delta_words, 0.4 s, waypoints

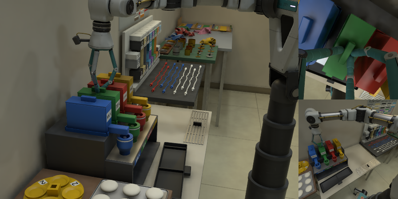R -161 418 1123, -5 100 -3, 25 4 97, 12, tips 0 -17 199, 7 8 197, -5 8 197. Base. Camera 742, 1 37 93, 100 -3 0

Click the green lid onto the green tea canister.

R down 1 tipaway 0 open 22t500489501i512504502m487504502 B500500500
